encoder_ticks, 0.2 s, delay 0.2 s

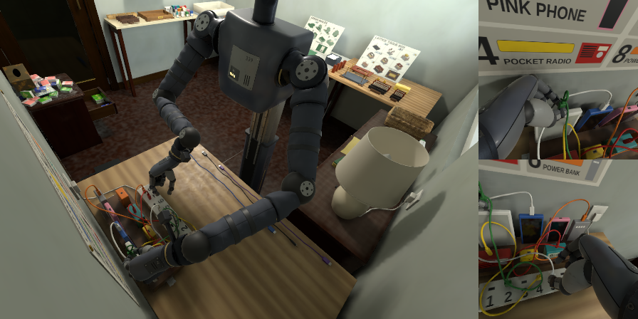R joints 37 13 -73 101 -2 -92 113, 498 29 159, 21 31 -93, 83 -56 0, 13, tips 15 27 124, 15 67 125, 6 43 74, -10 41 66, -21 39 60. L joints 44 33 -49 63 87 -36 17, 679 170 180, 1 -71 -71, -100 -4 3, 0, tips 17 -42 124, 16 -61 125, 7 -45 62, -10 -43 56, -22 -42 50. Torso joints 885. Base. Camera 708 497 856, -56 -42 -72, -69 71 12
2474,2194,1221,3192,2024,1004,3331,13,15,27,124,15,67,125,6,43,74,-10,41,66,-21,39,60,2551,2428,1494,2762,3033,1642,2242,0,17,-42,124,16,-61,125,7,-45,62,-10,-43,56,-22,-42,50,885,0,0,2048

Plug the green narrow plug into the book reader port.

2475,2193,1222,3190,2025,1005,3330,13,15,27,124,15,67,125,6,43,73,-10,41,65,-21,39,59,2556,2429,1479,2764,3009,1640,2262,0,17,-61,117,19,-41,118,7,-45,62,-10,-43,56,-22,-42,50,885,0,0,2048
